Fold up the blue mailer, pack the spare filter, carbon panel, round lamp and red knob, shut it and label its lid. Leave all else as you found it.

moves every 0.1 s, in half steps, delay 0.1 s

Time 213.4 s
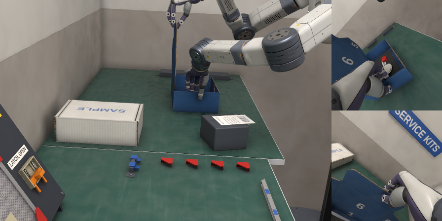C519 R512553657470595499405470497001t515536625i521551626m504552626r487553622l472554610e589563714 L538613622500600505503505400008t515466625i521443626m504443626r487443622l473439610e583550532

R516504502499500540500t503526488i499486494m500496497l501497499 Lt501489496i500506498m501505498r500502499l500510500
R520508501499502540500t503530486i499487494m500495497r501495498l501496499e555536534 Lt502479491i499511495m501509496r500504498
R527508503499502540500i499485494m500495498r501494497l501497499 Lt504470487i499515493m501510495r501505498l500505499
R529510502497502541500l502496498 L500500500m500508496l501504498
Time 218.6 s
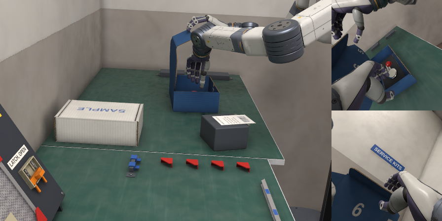C519 R530563658415553498447415499041t515519624i521575625m504575625r487576622l473578609e632585723 L538601622500600505503505400042t515482625i521425625m504425625r487424621l473423610e581544529

hold
R534496500t500505500i500496500m500495500r500495500l500495500 L498464480509480493500t500494500i500505500m500505500r500505500l500503500
R559490507500498498500 L493432459516460484500t500491499i500504500m500502500l500505500
R537482526492494485500i500495500 L489420447520450479500t500495500i500504500m500504500r500504500l500502500
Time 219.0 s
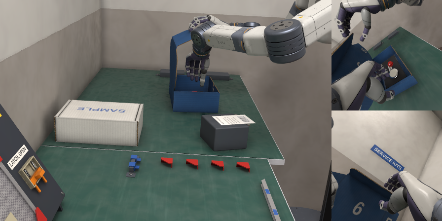C519 R536562658416554497446416499035t515522624i521572625m504571626r487572622l473574609e636585724 L537594619504599511517510402035t515478624i521429625m504428625r487428621l473425610e584543524

R492476545482488470500t500506499r500498500 L487428447520448479500t500491498i500504499m500503499l500502500
R461482557475484463500t499500500i500501500e452430585 L480442452520446479500t500501500i500501500m500501500
R451490563475482461500i500500501e455418588 L476452457520446479500m500501500e538476453
R453498560477484459500t500498500i500500501e466414581 L477460461522448479500e533478460
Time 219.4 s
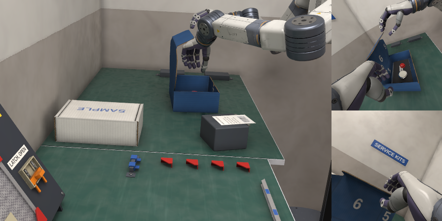C519 R532560668431570481428431504031t515524624i521571625m504570625r487570622l473573609e630573739 L534581609511596527554517417029t515474624i521431625m504429625r487429621l473427610e592538512

R455502558475484459500i500499500 L477464461522448481500
R455510556475484459500 L475472465520448479500
R453518556475484461500 L472480471520448479500
R449524559475484461500 L467484478520448479500
